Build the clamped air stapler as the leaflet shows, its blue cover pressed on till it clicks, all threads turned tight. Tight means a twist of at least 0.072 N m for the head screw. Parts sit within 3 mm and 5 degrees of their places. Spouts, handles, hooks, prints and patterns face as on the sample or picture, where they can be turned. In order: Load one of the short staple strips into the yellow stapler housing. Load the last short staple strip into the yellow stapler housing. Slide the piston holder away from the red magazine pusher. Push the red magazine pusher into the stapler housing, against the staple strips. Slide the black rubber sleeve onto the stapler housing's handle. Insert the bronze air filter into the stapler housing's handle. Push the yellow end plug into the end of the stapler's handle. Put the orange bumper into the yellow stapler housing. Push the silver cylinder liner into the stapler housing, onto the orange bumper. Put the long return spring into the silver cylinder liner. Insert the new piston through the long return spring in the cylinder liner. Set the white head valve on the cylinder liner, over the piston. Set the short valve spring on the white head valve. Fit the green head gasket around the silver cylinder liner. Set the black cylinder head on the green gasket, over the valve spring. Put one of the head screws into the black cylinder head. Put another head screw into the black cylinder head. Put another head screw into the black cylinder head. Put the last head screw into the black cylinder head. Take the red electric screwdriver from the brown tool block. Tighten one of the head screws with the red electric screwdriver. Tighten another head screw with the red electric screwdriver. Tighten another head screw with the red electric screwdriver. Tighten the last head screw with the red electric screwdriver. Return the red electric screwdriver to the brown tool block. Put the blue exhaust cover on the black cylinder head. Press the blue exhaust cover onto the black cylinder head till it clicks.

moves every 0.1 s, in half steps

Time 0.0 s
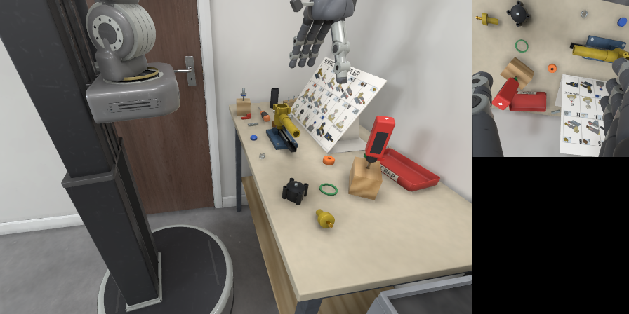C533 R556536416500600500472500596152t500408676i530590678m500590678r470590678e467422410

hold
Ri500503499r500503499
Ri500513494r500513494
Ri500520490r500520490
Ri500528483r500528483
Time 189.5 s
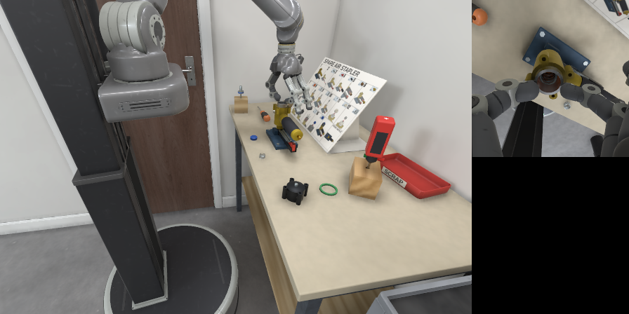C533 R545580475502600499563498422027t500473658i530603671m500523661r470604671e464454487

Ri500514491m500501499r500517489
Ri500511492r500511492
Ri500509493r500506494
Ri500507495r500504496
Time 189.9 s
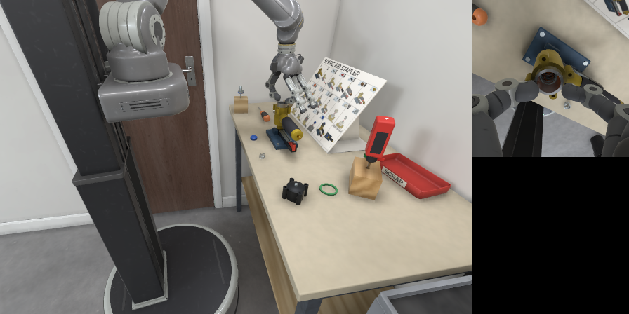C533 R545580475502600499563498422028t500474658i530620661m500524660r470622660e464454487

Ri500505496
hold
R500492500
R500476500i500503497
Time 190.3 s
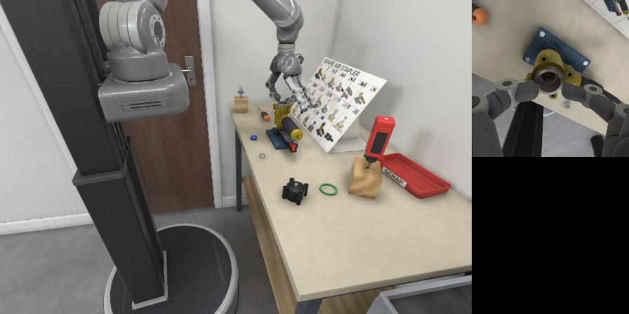C533 R545579475502600499563498422028t500474658i530622660m500524660r470624657e464454487

R500462500
R500456500
R499450503498498501500t500501500i500503498m500499500
R494438511498494501500t500503499i500499500m500496499r500496503
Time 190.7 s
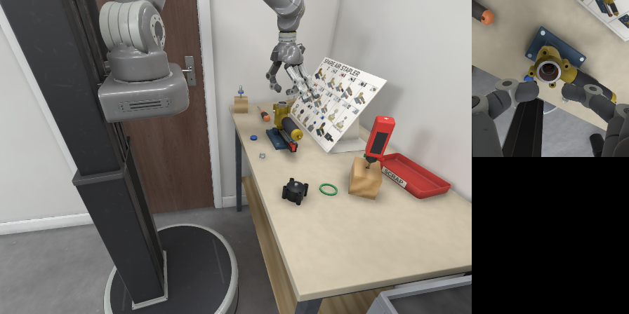C533 R545570476502600499563498423027t500474658i530623659m500524660r470624657e460449484

R483442533499486498500t500501500i500502498m500499500r500501500
R466466565499476498500t500502499i500498501m500496499r500498502e452486498
R454490589497470499500t500500499i500502498m500499500r500502499e450500509
R451504599497472499500t500502499i500497502m500496499r500497503e454508514
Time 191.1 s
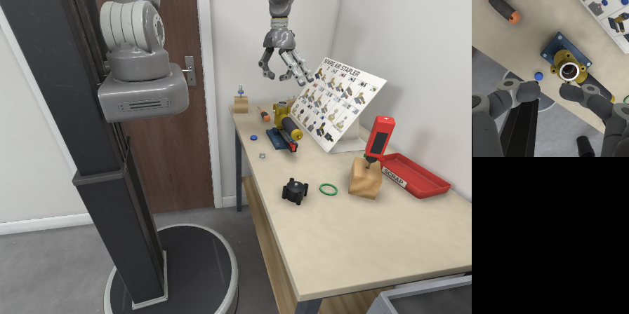C533 R539562488504600499575496434022t500476657i530622659m500521659r470623658e450445482

R452512596497476499500t500500501i500502498m500499500r500501499e459512516
R452516595500476500500t500502500i500498502m500497499r500498501e464516519
R452516595500478500500t500500501i500503498m500502501r500502498
R450518597500480500500r500505496
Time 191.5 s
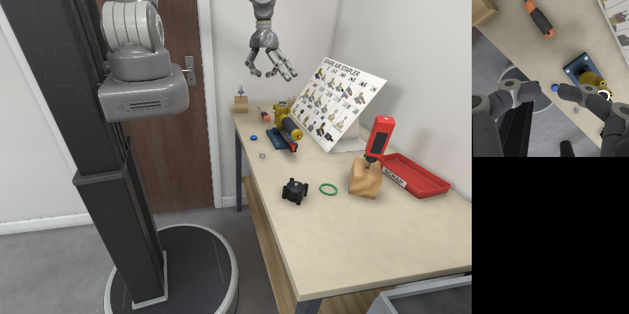C533 R528565509505600498586495448020t500476658i530622659m500519659r470619662e441448487

R450520595500480500500r500505496
R452520595499480498500r500504496
R453520594499480498500r500501499e473532524
R452520595500480500500e475536525
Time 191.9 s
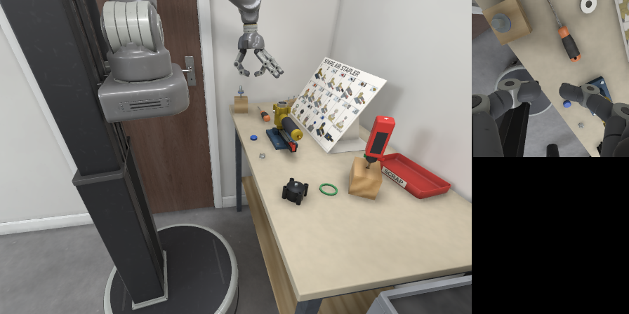C533 R517569531506600498592493462022t500476658i530625657m500521660r470623659e435455492

R454520589500482500500r500503497
R460518578502484499500r500503497
R467514563502486499500
R477510546502490499500
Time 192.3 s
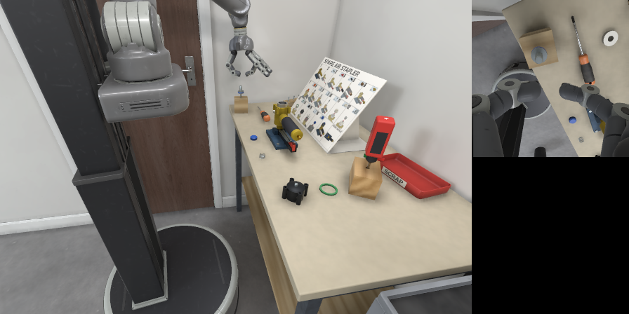C533 R508573548507600498596493474022t500476658i530625657m500521660r470622659e432462496

R487506527
hold
hold
R501498497500500500500
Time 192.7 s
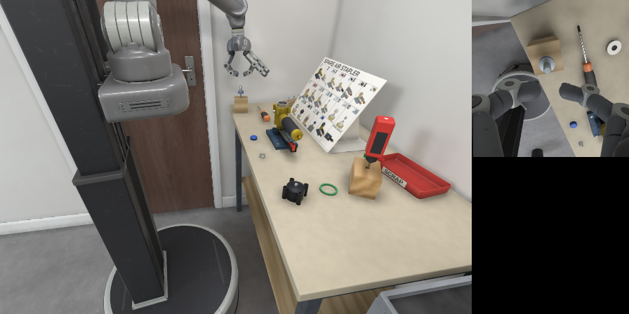C533 R506574552507600499597493476022t500476658i530625657m500521660r470622659e431463497

R500500500
hold
R500510500
R502526499
